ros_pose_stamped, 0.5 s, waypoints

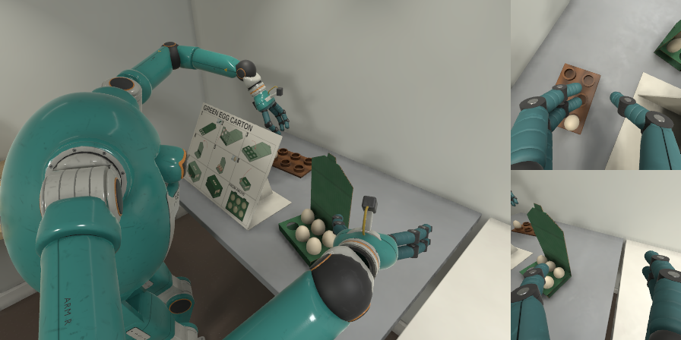R 506 -362 254, 71 60 -37, 68 -72 15, 126, tips 0 -75 145, 12 74 147, -12 74 146. L 538 243 183, 40 -36 -84, -68 -74 0, 38, tips 0 28 146, 12 -27 147, -12 -27 147. Base. Camera 204 -693 644, 20 82 -54, 96 -27 -6
right_pose: {position: {x: 0.5059, y: -0.3621, z: 0.2540}, orientation: {x: -0.751, y: -0.345, z: -0.542, w: 0.152}}
right_gripper: {position: 0.1261}
right_thumb: {thumb_x: 0.0000, thumb_y: -0.0750, thumb_z: 0.1451}
right_index: {index_x: 0.0115, index_y: 0.0737, index_z: 0.1467}
right_middle: {middle_x: -0.0115, middle_y: 0.0736, middle_z: 0.1463}
left_pose: {position: {x: 0.5379, y: 0.2433, z: 0.1834}, orientation: {x: 0.894, y: -0.349, z: 0.261, w: 0.102}}
left_gripper: {position: 0.0383}
left_thumb: {thumb_x: 0.0000, thumb_y: 0.0283, thumb_z: 0.1456}
left_index: {index_x: 0.0115, index_y: -0.0270, index_z: 0.1467}
left_middle: {middle_x: -0.0115, middle_y: -0.0271, middle_z: 0.1470}
base: {forward: 0.0000, left: 0.0000, turn_left: 0.000}

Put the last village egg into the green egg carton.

right_pose: {position: {x: 0.5062, y: -0.3624, z: 0.2539}, orientation: {x: -0.751, y: -0.345, z: -0.542, w: 0.151}}
right_thumb: {thumb_x: 0.0000, thumb_y: -0.0756, thumb_z: 0.1454}
right_index: {index_x: 0.0115, index_y: 0.0736, index_z: 0.1468}
right_middle: {middle_x: -0.0115, middle_y: 0.0736, middle_z: 0.1468}
left_pose: {position: {x: 0.5296, y: 0.3288, z: 0.1113}, orientation: {x: 0.868, y: -0.407, z: 0.257, w: 0.120}}
left_gripper: {position: 0.0381}
left_thumb: {thumb_x: 0.0000, thumb_y: 0.0281, thumb_z: 0.1455}
left_index: {index_x: 0.0115, index_y: -0.0271, index_z: 0.1467}
left_middle: {middle_x: -0.0115, middle_y: -0.0265, middle_z: 0.1470}
base: {forward: -0.0001, left: 0.0001, turn_left: 0.000}
